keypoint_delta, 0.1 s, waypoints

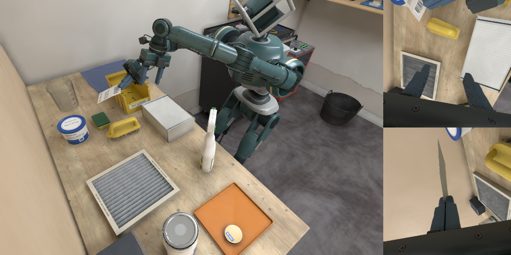R -288 543 803, -48 23 -85, 34 94 6, 0. L -153 485 762, -28 94 -20, 75 35 56, 60. Base. Camera 772, 2 70 72, 100 -3 0

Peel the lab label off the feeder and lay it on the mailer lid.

R533513519522495487525503489 L500500501 B500500500
